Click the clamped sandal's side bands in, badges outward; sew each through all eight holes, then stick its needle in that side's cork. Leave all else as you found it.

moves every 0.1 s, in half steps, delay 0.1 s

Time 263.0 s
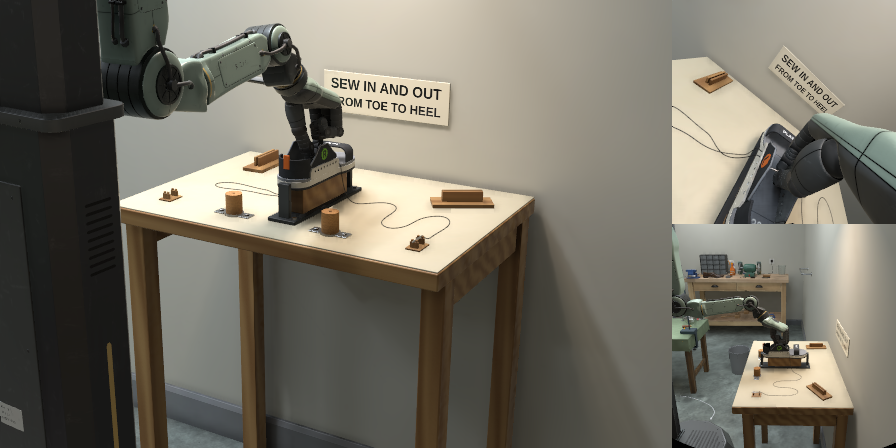C519 R492618696511599502556492582000t520547649i522566650m508553586r486549576e433564591

R497502501
hold
hold
hold
R503502499497500496500
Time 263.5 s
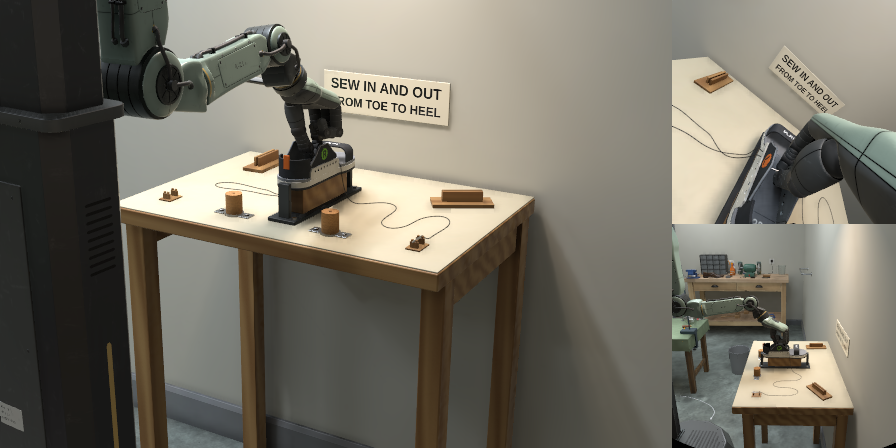C519 R492618696511599502556492582000t520547649i522566650m508553586r486549576e433564591

R503502499495500493500
R502504501494500490500
R500504500492500489500
R500504500491500488500
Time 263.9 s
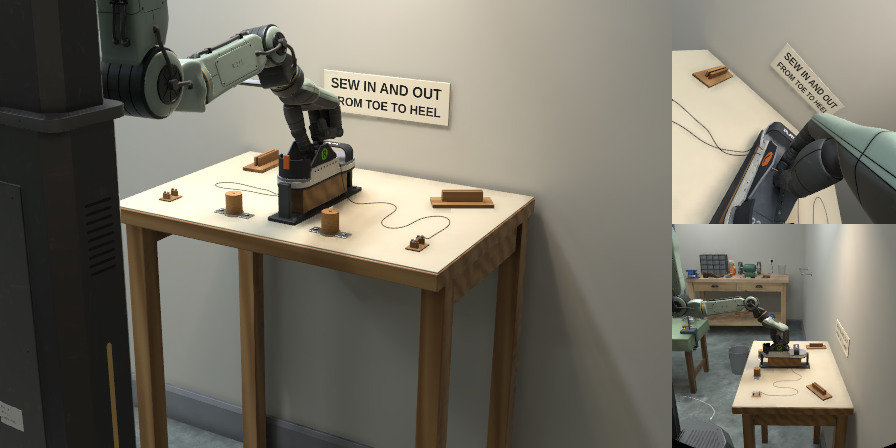C519 R493619696516599499556492583000t520547649i522566650m508553586r486549576e433564591

R499504502492500489500
hold
hold
hold
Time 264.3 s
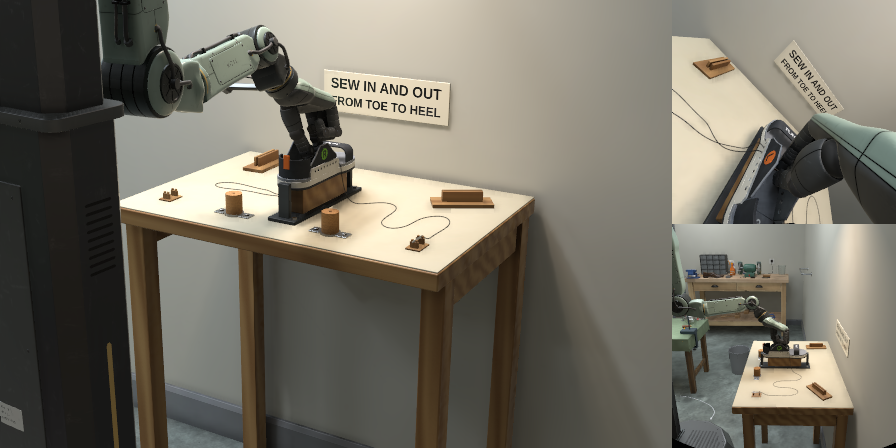C519 R493619695523597494555492583000t520547649i522566650m508553586r486549576e433564592

R501498498503500504500
R503498499505500507500
R503498499507500508500
R501498498507500508500
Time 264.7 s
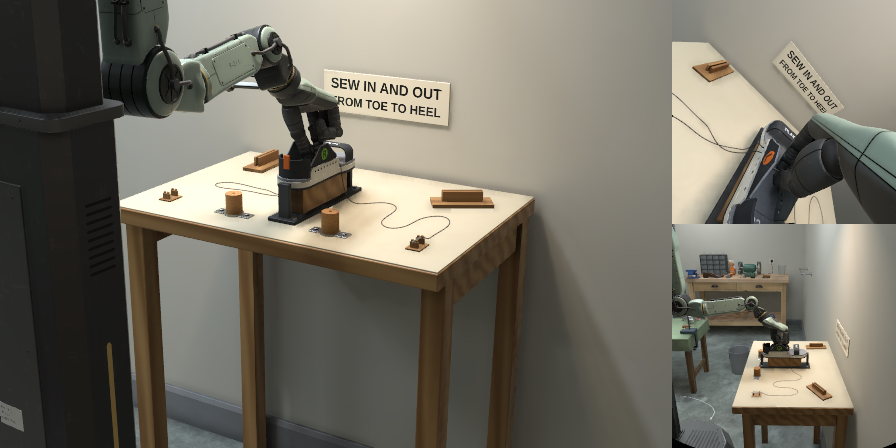C519 R493619695520598496555492583000t520547649i522566650m508553586r486549576e433564592

R501500498
hold
hold
hold
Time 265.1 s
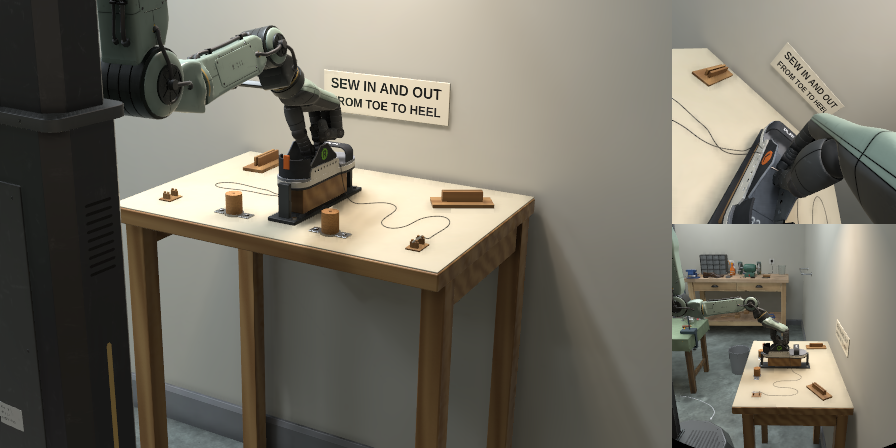C519 R493619695517599499556492583000t520547649i522566650m508553586r486549576e433564591

R500500500503500504500
R501500498505500507500
R501500498505500507500
R500500500503500506500
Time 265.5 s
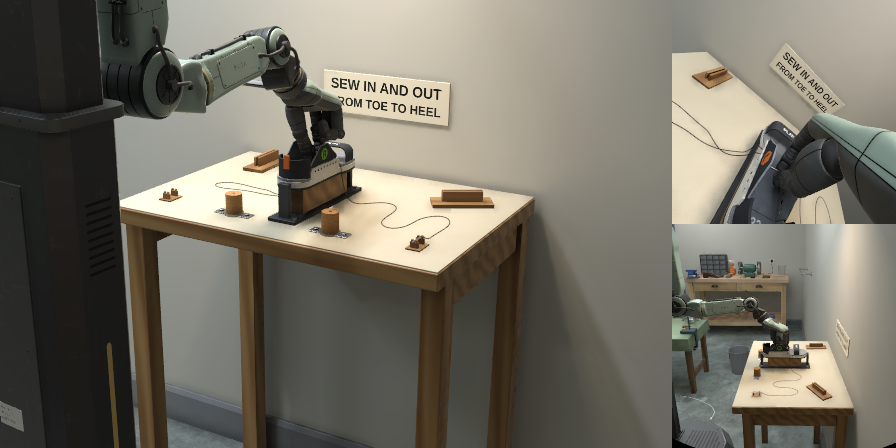C519 R493619695513599501556492583000t520547649i522566650m508553586r486549576e433564591

hold
hold
hold
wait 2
R497498501
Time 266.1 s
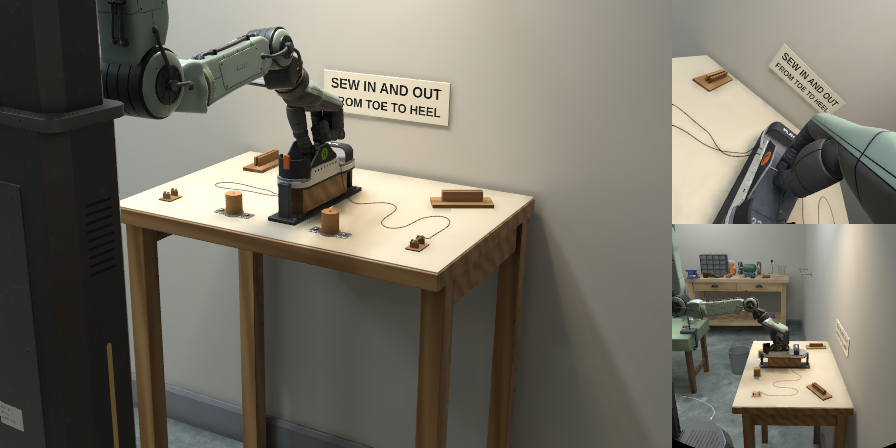C519 R493619695511599502556492582000t520547649i522566650m508553586r486549576e433564591

hold
R497500501
hold
hold
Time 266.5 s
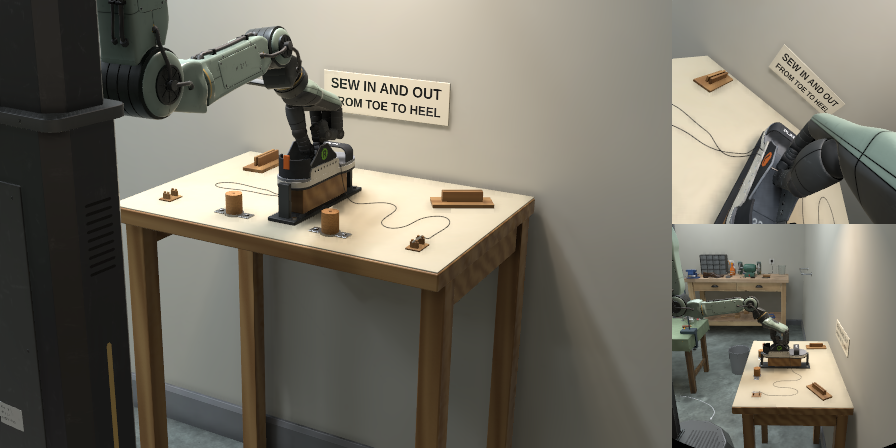C519 R493619696511599502556492582000t520547649i522566650m508553586r486549576e433564591

hold
R499500502
hold
hold
hold
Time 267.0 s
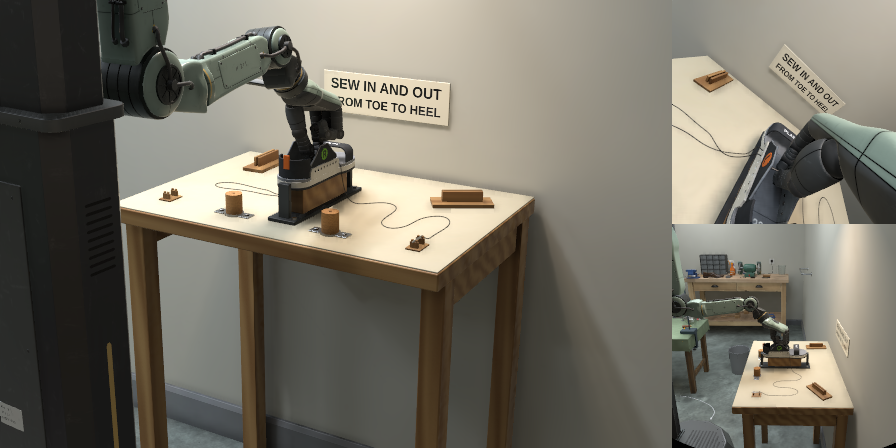C519 R493619696511599502556492582000t520547649i522566650m508553586r486549576e433564591

R497502501
hold
hold
R499500502
hold
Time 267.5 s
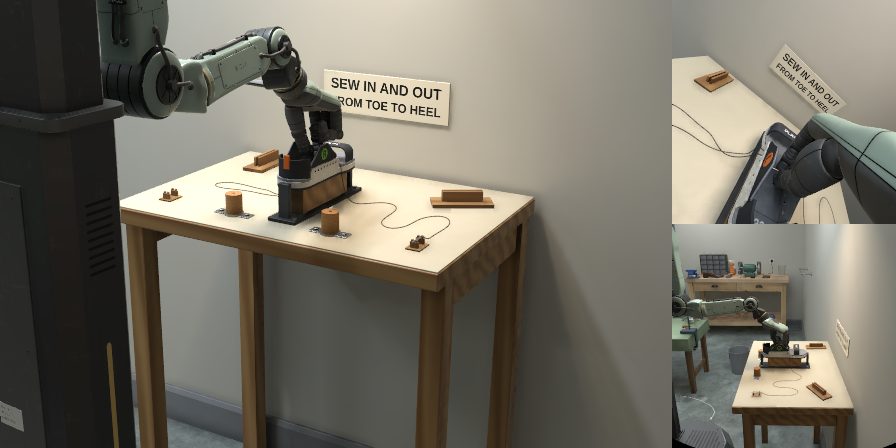C519 R492619696511599502556492582000t520547649i522566650m508553586r486549576e433564591

hold
R501500498t500503499
R502500496i500497499m500500499
R500500496502500501500r500500499
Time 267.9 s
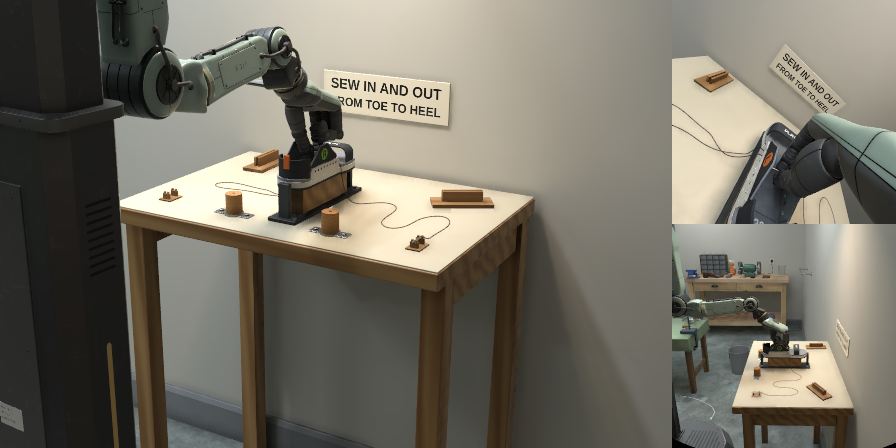C519 R492619696511599502556492582000t520547649i522566650m508553586r486549576e433564591

R501500494503500504500
R499500493504500505500m500500499
R497500494504500505500
R497500496503500504500
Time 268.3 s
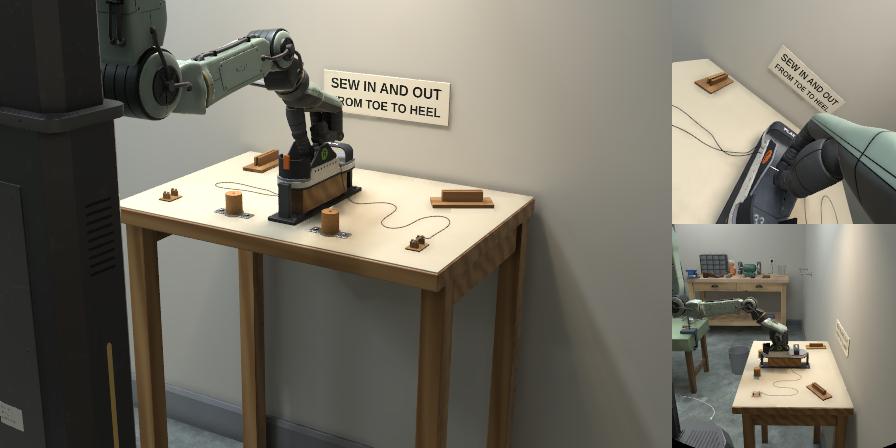C519 R492619694509600504556492582000t519547649i522566650m508553584r486549575e433564590

R500500500501500503500
R500500500
hold
hold
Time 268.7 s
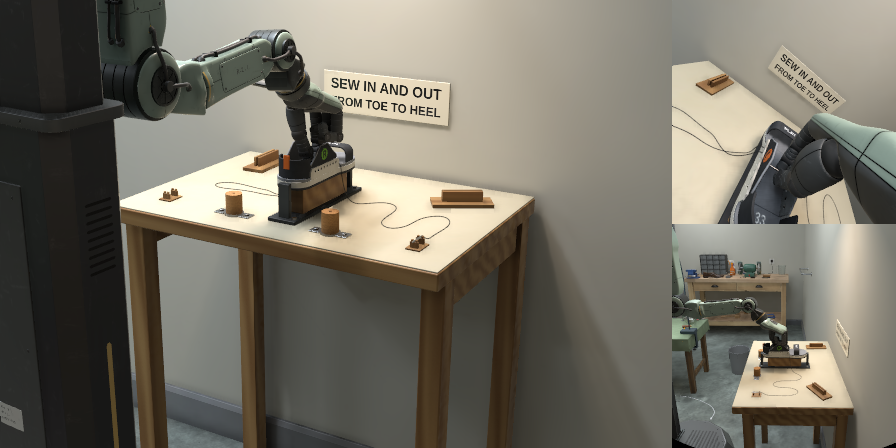C519 R492619694507600505556492582000t519547649i522566650m508553584r486549575e432564589

R497500501
hold
R498500504
hold
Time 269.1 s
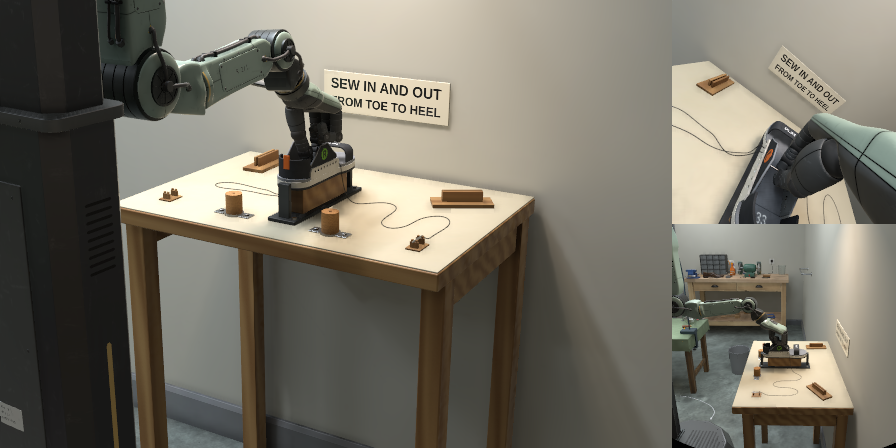C519 R492619694507600505556492582000t519547649i522566650m508553584r486549575e432564589

hold
hold
R500500500499500497500
R501500498496500495500
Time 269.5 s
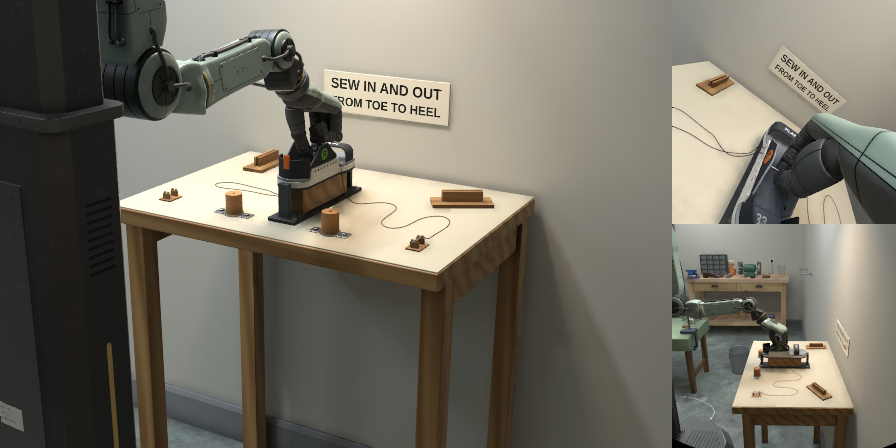C519 R492619695507600505556492582000t519547649i522566650m508553584r486549575e433564589

R500500500493500492500
R501500503492500489500
R501500503491500488500
R501500503491500488500
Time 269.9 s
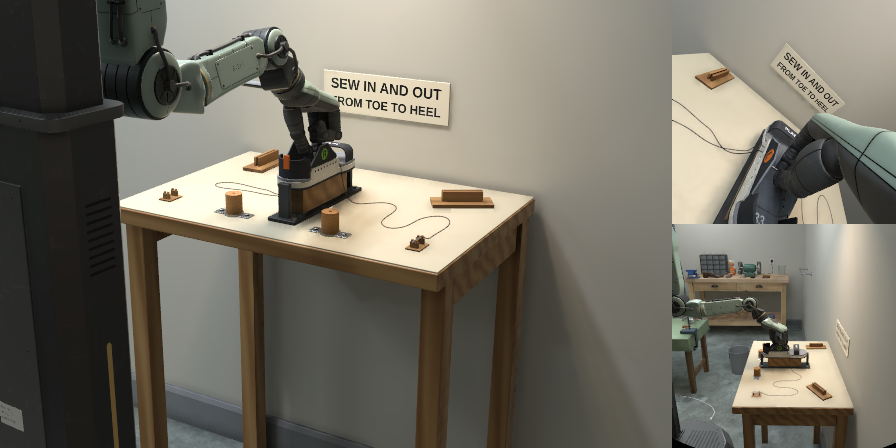C519 R492619695514599500556492583000t519547649i522566650m508553584r486549575e433564590

R499500502497500494500
R500500500503500504500
R501500498506500510500
R503500499508500511500
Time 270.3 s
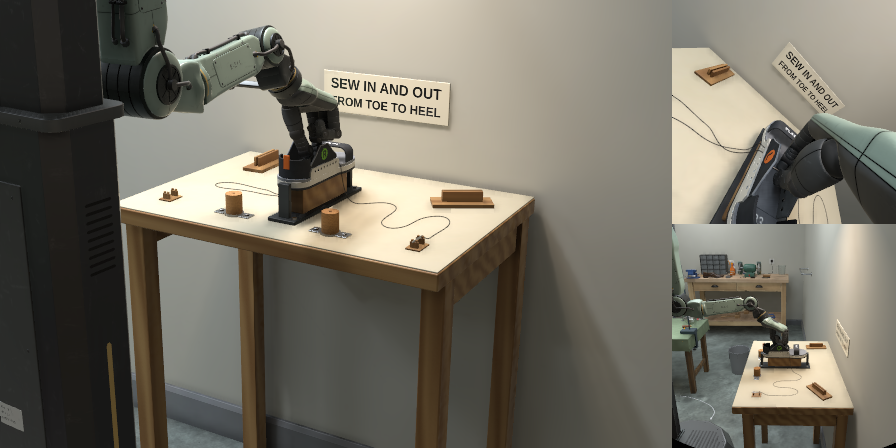C519 R492619695517599498556492583000t519547649i522566650m508553584r486549575e433564591

R503500499509500509500
R501498498505500507500
R501498498503500504500
hold
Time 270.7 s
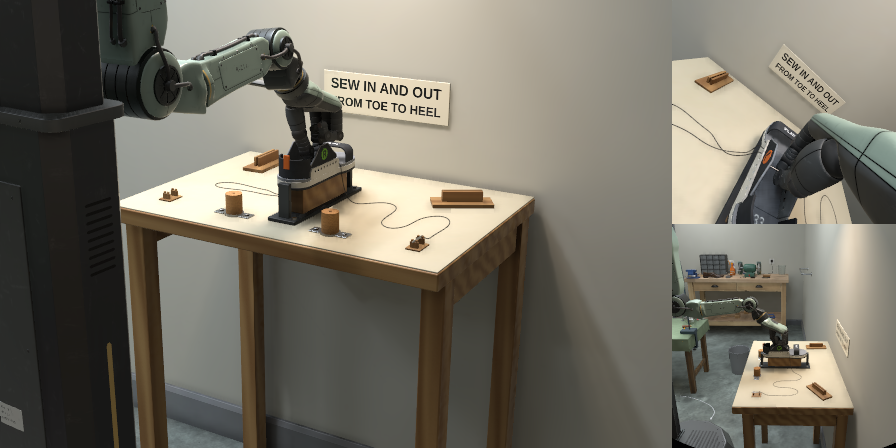C519 R492619695510600503556492582000t519547649i522566650m508553584r486549575e433564590

hold
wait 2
R503498499502500501500
R503496499503500504500
R500496500
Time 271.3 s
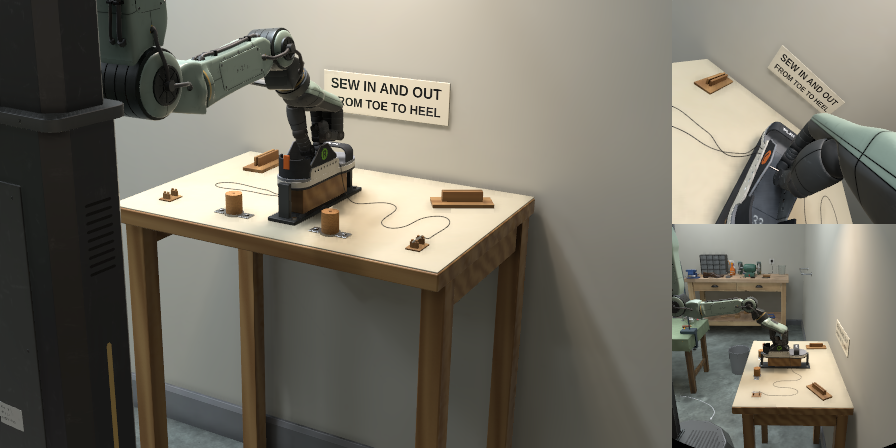C519 R493619695509600504556492582000t519547649i522566650m508553584r486549575e433564590

hold
hold
hold
R499500502
R496500503
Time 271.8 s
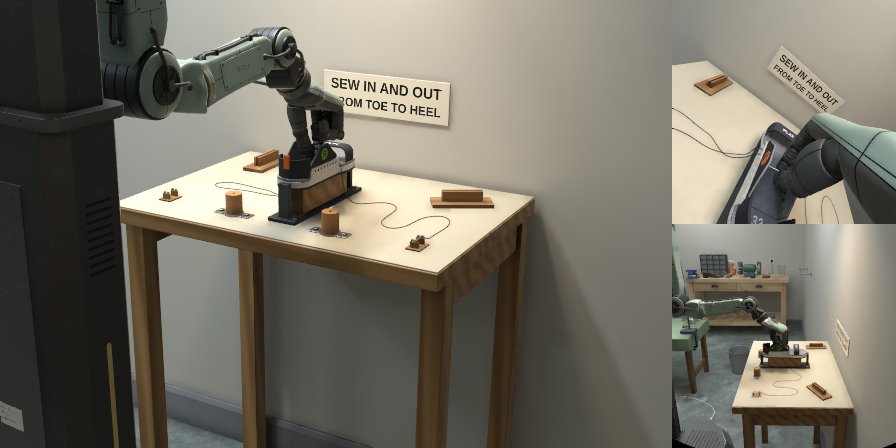C519 R492618695508600504556492582000t519547649i522566650m508553584r486549575e433564590

R496500503
hold
R497500501
hold
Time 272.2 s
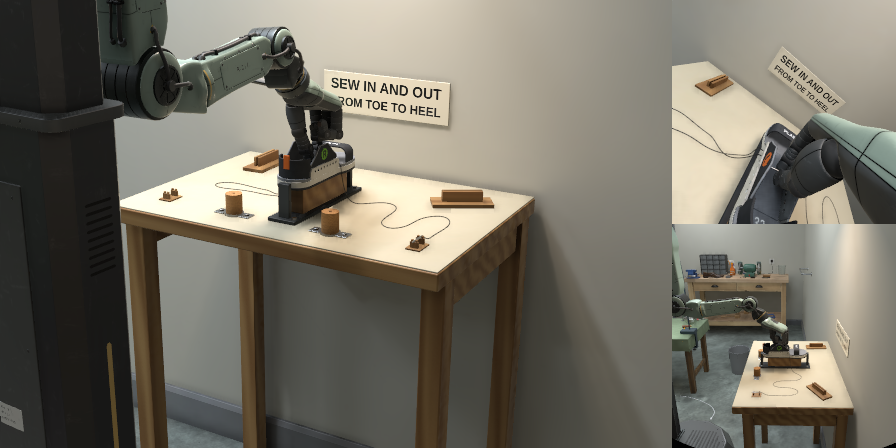C519 R492619695508600504556492582000t519547649i522566650m508553584r486549575e433564590

hold
hold
R499502502
R498504504501500503500
R495504504502498505500
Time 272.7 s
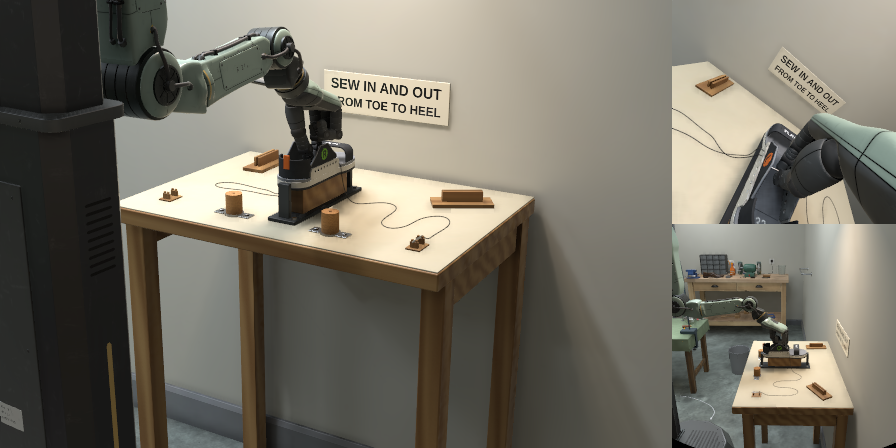C519 R492619695508600504556492582000t519547649i522566650m508553584r486549575e433564590

R494504506502496505500
R493504508501496507500t501503499
R492504507501496507500
R493502505502496505500
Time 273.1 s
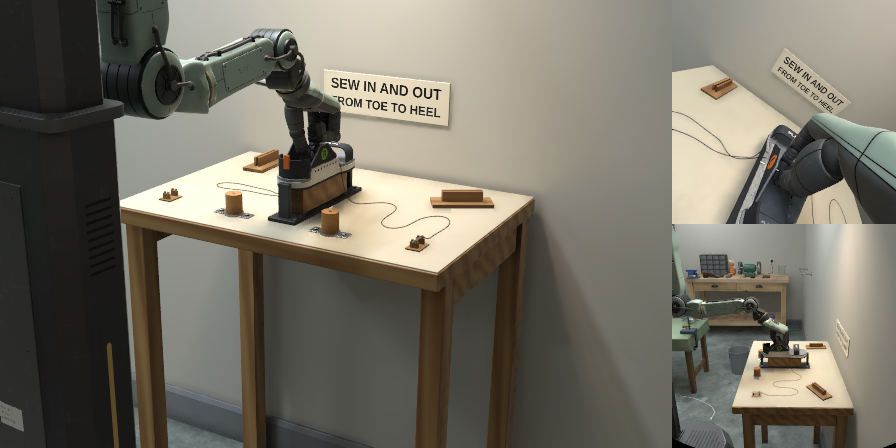C519 R490620697504600505555493583000t519547649i522566650m508553584r486549575e434564591

R494502506502498505500
hold
hold
hold
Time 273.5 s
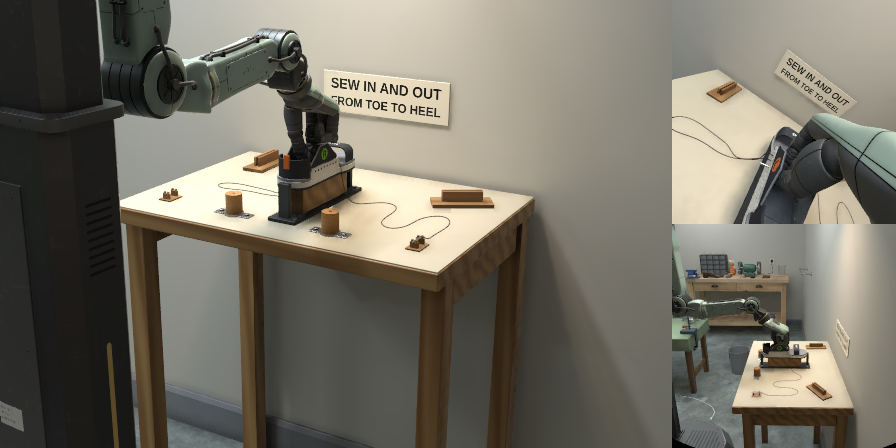C519 R489620698499600506554495584000t519547649i522566650m508553584r486549575e434564592

hold
R497500501502500501500
R495500502
R496500503502500501500
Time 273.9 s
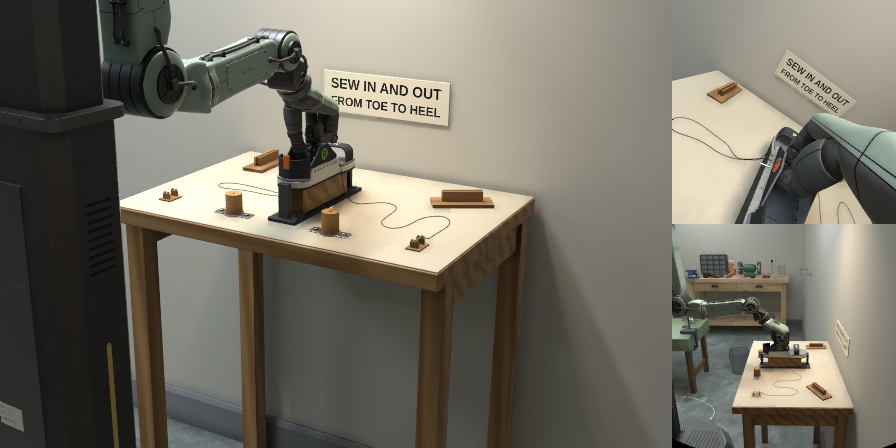C519 R489620698499600507554495584000t519547649i522566650m508553584r486549575e434564592

R496500503504500502500
hold
hold
hold
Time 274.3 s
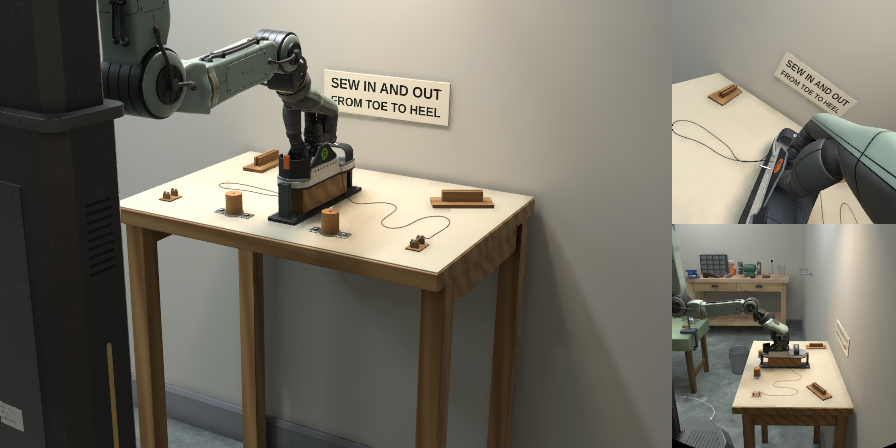C519 R488620698498600508554494584000t519547649i522566650m508553584r486549575e434564591

hold
Rt501502499
Rt500499500i500499500m500500502r500500502
Rt501497500i500502500m500500505
Rt501496500i500503500m500500505r500500502
Rr500500503
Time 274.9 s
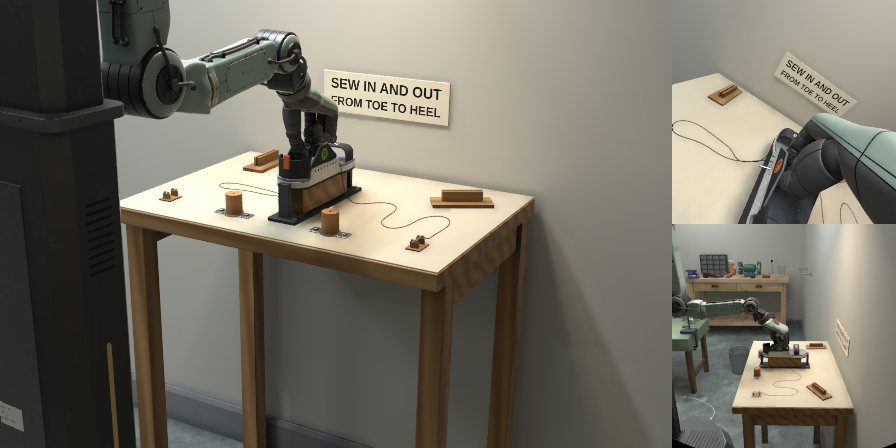C519 R488620698498600508554494584000t519547648i522567650m508553585r486549576e434564591

Rt500497500i499503500r501500503
Rr501500503
Rr501499503
Rt501499501i500499500
Rt501502500i500497499m500500499r499500500
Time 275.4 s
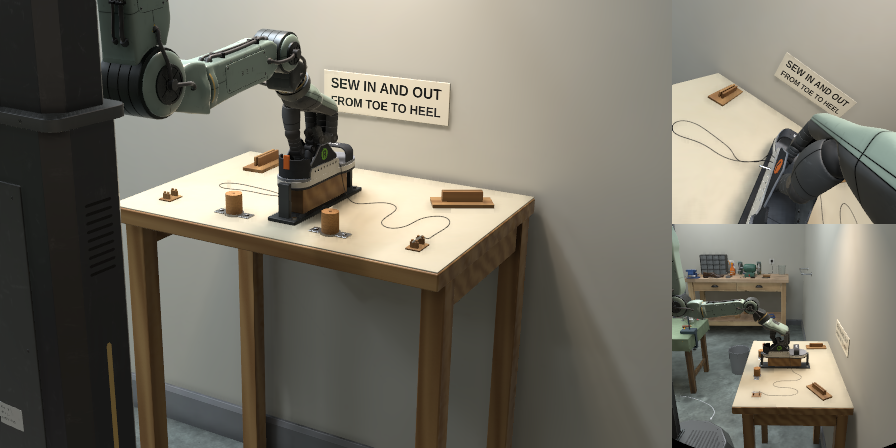C519 R488620698498600508554494584000t519543648i521570650m508553589r487548581e434564591

Rm500500497r499500497
R501490498t501503499m500500496
R504470497i500499500r500500496
R503446499498500499500m500500498
R499430502497500496500t500498501i500502501m500500503r500500502
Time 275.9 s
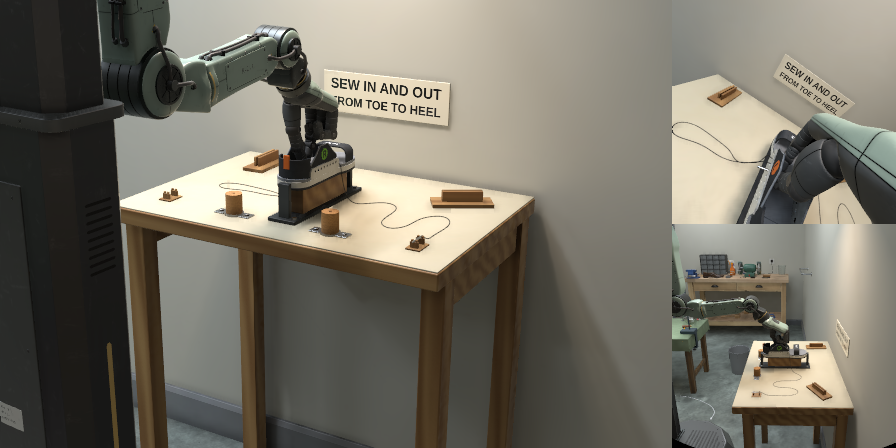C519 R488618698498600508554494584000t519545648i522567649m508553586r486548578e434564591

R486438508494500490500m500500503r500500504
R470466518488502480500
R466492520485504473500t500497500i499503500m500500502
R472506517484504471500t500497500
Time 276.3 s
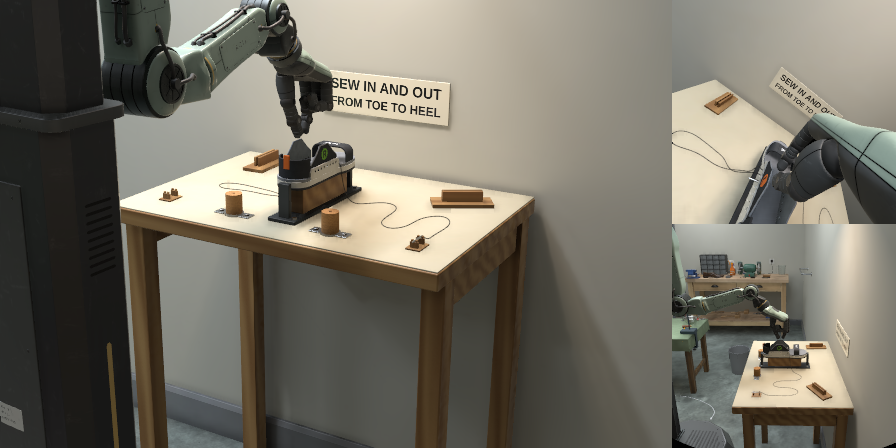C519 R485605700507600504554493584000t519543649i522569650m508553588r486548580e434564593

R481516510484504471500
R485520506484504471500
R487522507484504471500i500501500
R489522508484504471500
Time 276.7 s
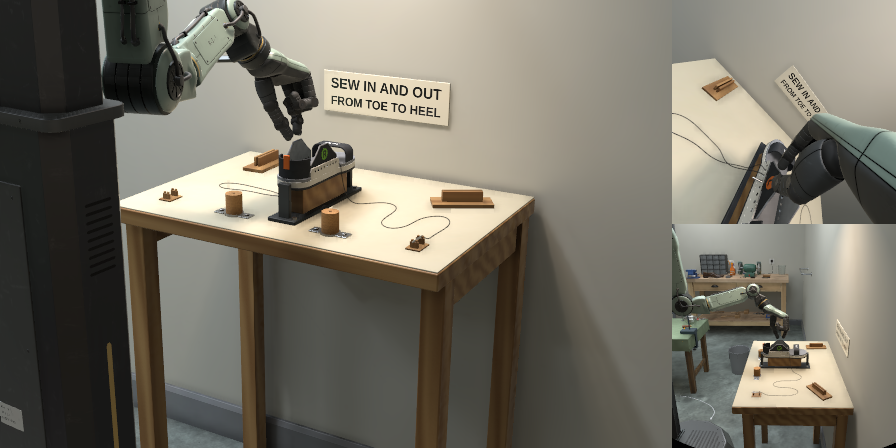C519 R481608701529595491555491583002t519541649i521571650m508553590r486548580e433564595

R489524508484504471500
R487524507484504471500
R488522505484504471500
R491524504485504473500
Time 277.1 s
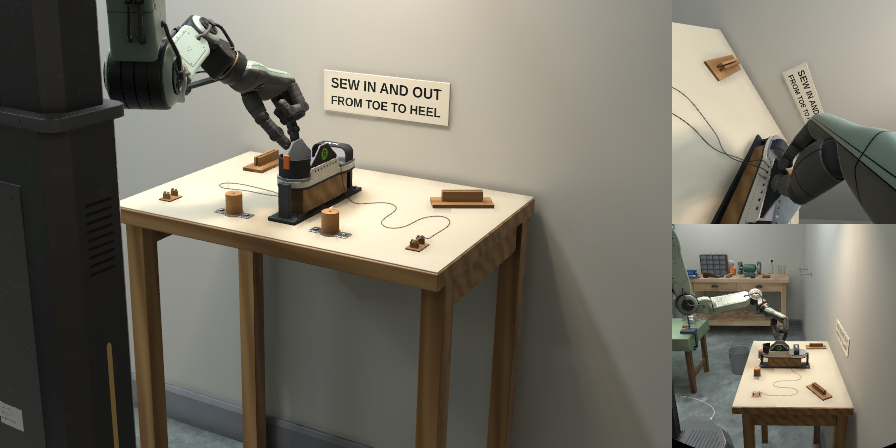C519 R480612703549584479555488582002t519541649i521572650m508553590r486548580e432563601

R493518505488502480500
hold
hold
hold
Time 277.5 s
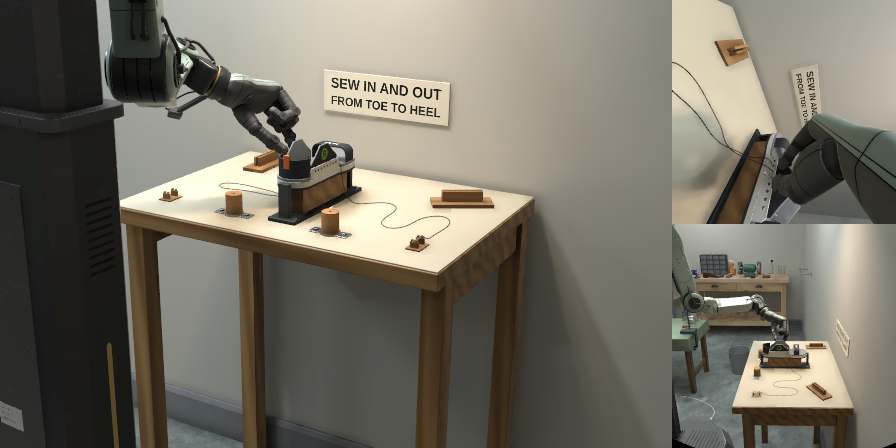C519 R479616703561574472555486582002t519541649i521572650m508553590r486548580e431562607

hold
hold
hold
hold
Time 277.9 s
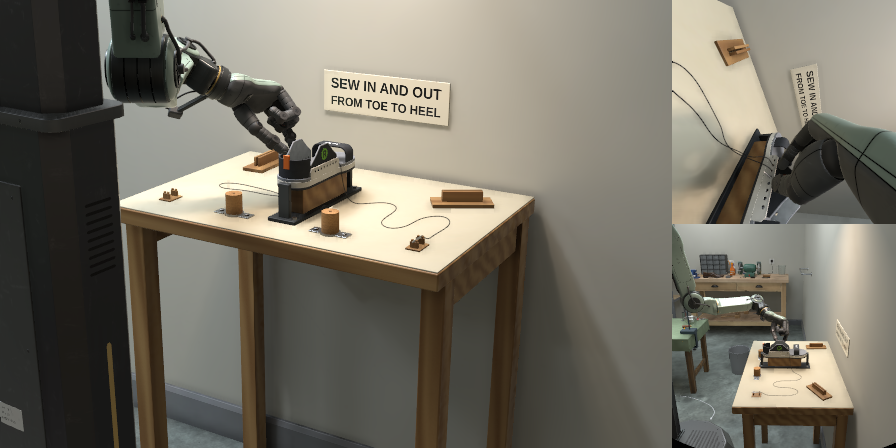C519 R479615703561574472555486583002t519541649i521572650m508553590r486548580e431563607

R501510498
R504518497498498499500
R504520497
R504522497498496499500
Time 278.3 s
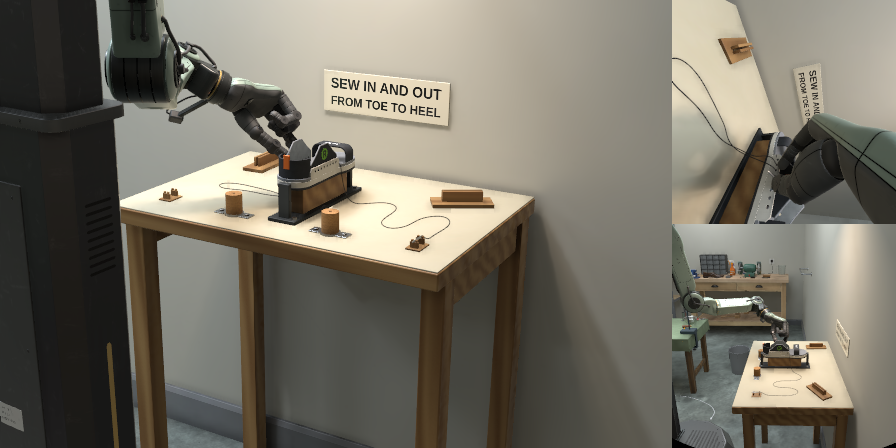C519 R479618703561574472554487583002t519541649i521572650m508553590r486548580e431563607

R504522497499496497500
R504520497
R501512498498498499500
hold
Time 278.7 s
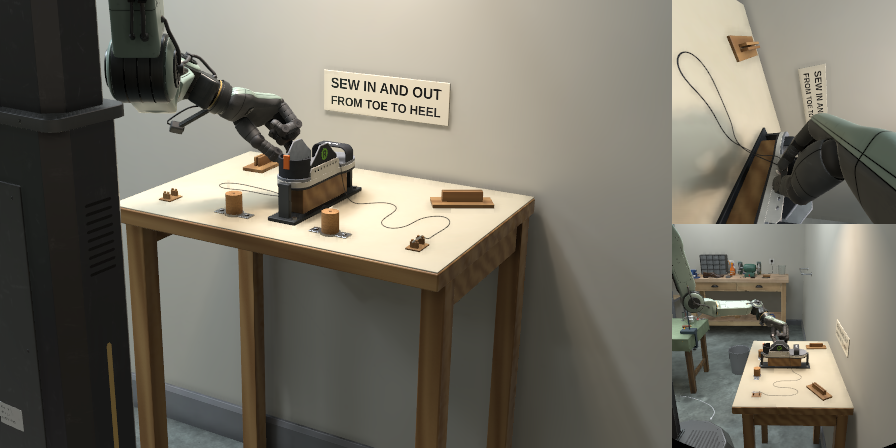C519 R479622703563573472552487584002t517541648i521572650m508553590r486548580e431562607

Rt503499500
R505506498
Rt505499500
Rt505499501
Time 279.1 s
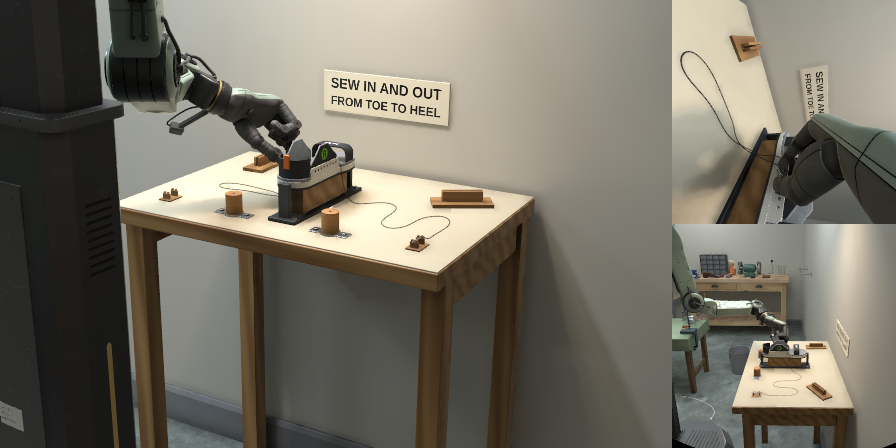C519 R479622703563572472552487584003t517541648i521572650m508553590r486548580e431562607

hold
R506508497t506500501
hold
R505504498t500501500
Rt498502500
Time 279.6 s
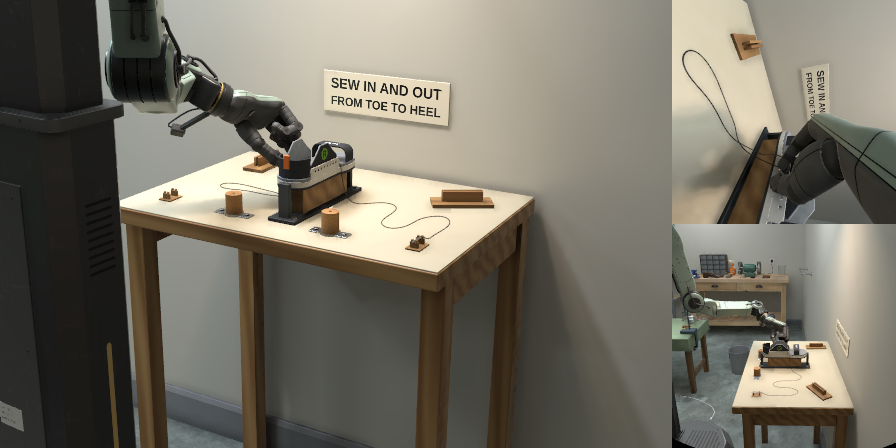C519 R480623702563572472552487585002t522540649i522571650m508553590r486548580e431563607

R502502496t497505500
Rt498505500
Rt498506499
Rt498507499i500501500
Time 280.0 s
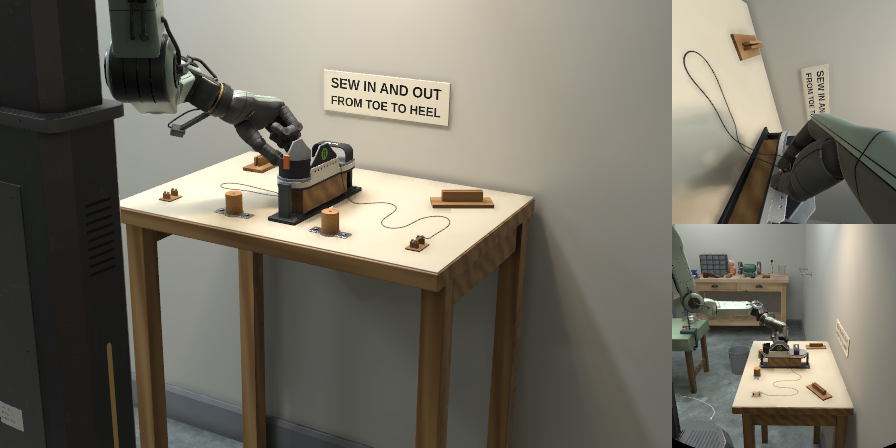C519 R480623702563572472552487585001t521542649i521571650m508553590r486548580e432563607

Rt498507499
hold
Rt498506499
Rt498506499
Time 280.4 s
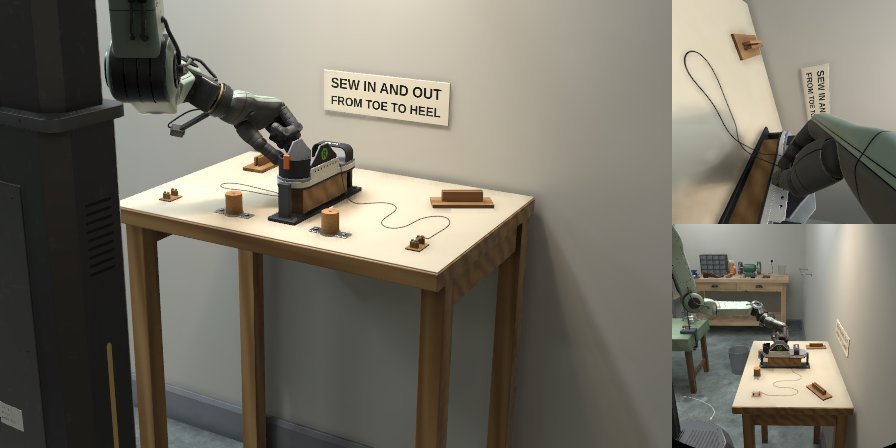C519 R480623702563572472552487584000t521547649i521572650m508553590r486548580e432563607

Rt498506499
Rt498505498i500498499m500500499r500500499
Rt498507497i500495499m500499496r500500497
Rr500500496
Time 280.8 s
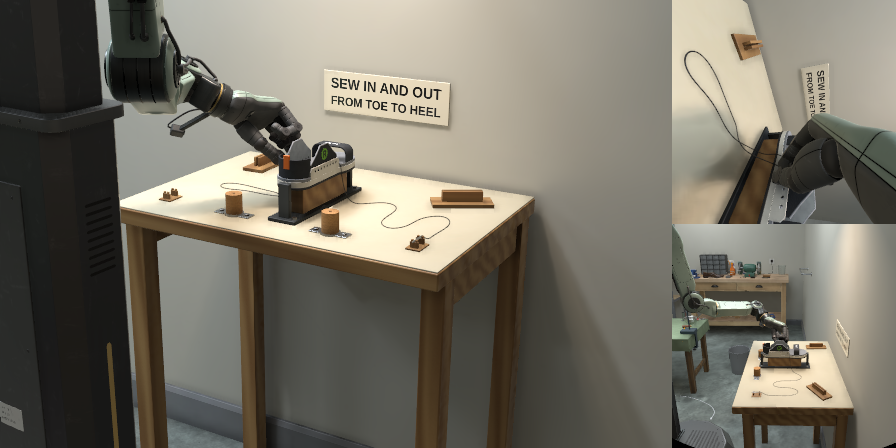C519 R480623702563573472552487584000t522550649i521572650m508553590r486548580e431563607

Rm500500496
Rm500500496r500500497
Rm500500496r500500497
Rm500500496r500500497
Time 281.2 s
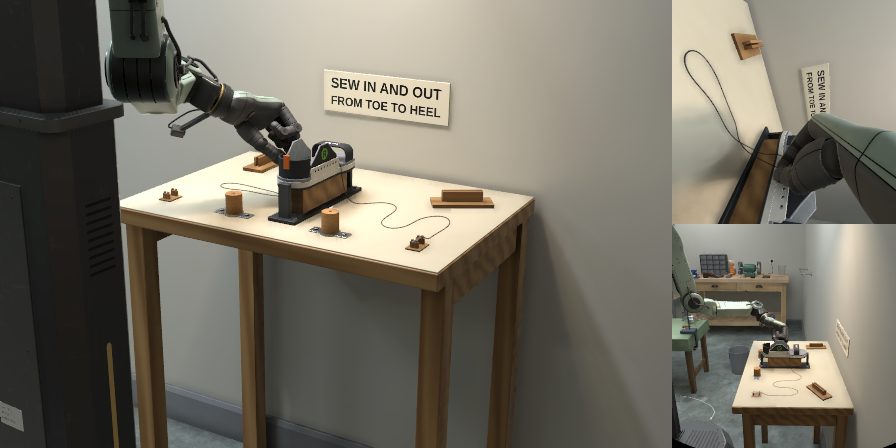C519 R480623702563573472552487584000t522552648i522569649m508553585r486548576e432563607

Rr500501497
hold
Rm500500499r500501498
Rr500501499
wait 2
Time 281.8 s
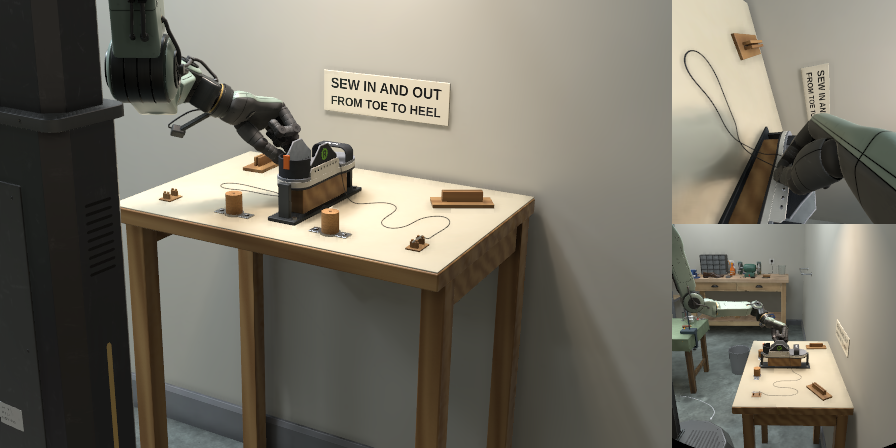C519 R480623702563573472552487585000t522552648i522568649m508553581r486550571e432563607

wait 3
Rt498502500i500499500r500500501
Rt498496500i500501500m500500503r500499504
Rt498490501i500503501m500500506r500499507
Rt498488501m500500505r500499507
Rt497488501i499504501r500499505
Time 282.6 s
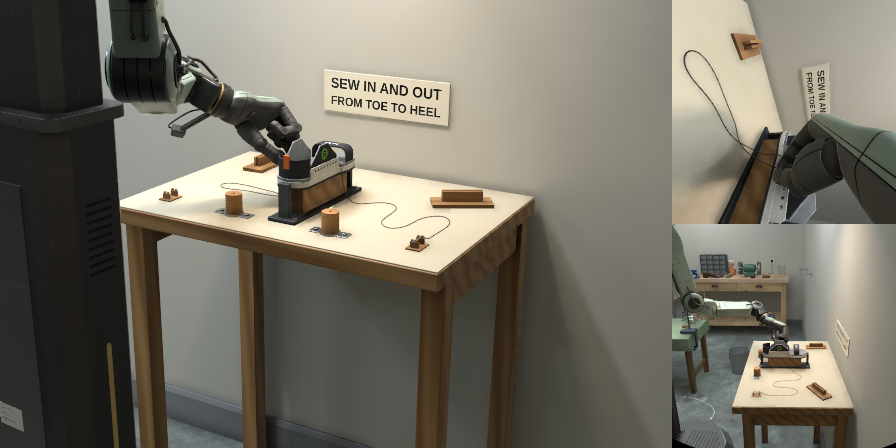C519 R480623702563573472552487585000t521549648i522569650m508553585r486549576e432563607

Rt497490501m500500503
Rt497491501
Ri499503501m500500503
Rt497494501i499503501
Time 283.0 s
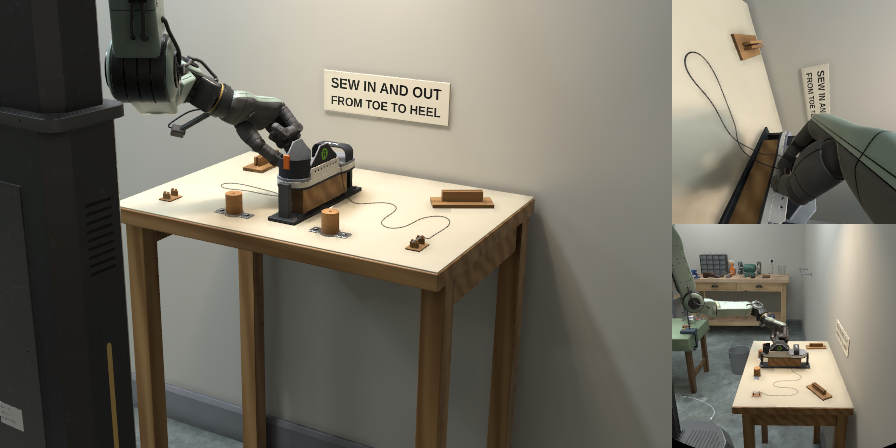C519 R480623702563573472552487585002t521541648i521571650m508552588r486548580e432563607

Ri499504501
hold
hold
R501486498501502498500
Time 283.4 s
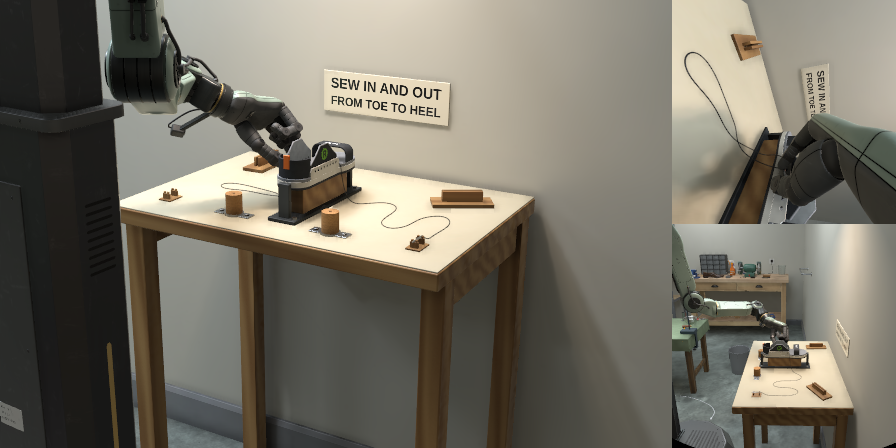C519 R480623702563573472552487585003t520539649i521571650m508553589r486548580e432563607

R500474500499504497500t496497501
R497468501499504497500t497499500
R497470501499504497500t497501500
R498480499i500499500
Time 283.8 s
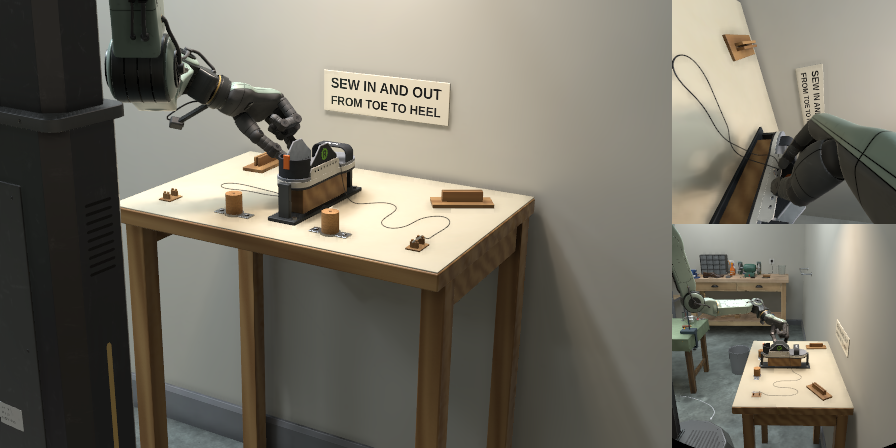C519 R480618703563572471554486583008t518537649i521574651m508553589r486548580e431562607

Rt501503499
Rt502503499i500498499
hold
Rt502501500
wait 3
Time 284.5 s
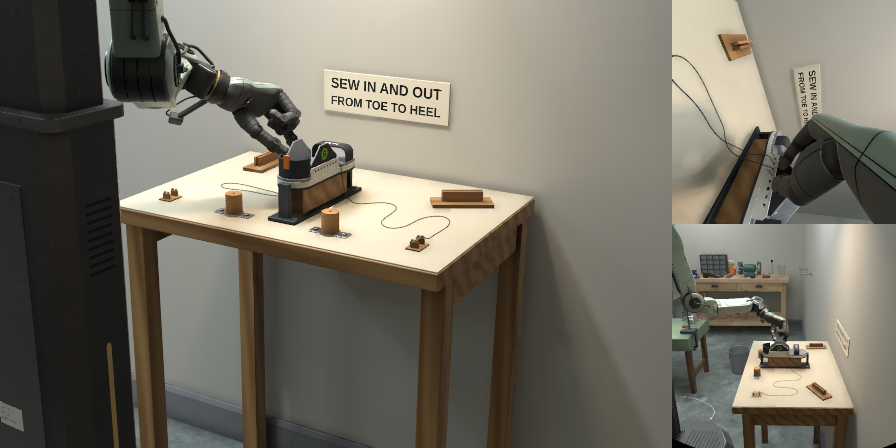C519 R479616702564571470554486583003t520540649i521572650m508553589r486548580e431562607

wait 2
R502488501507502508500
R504474502513504518500
R504468502513504523500
R504468502514506524500
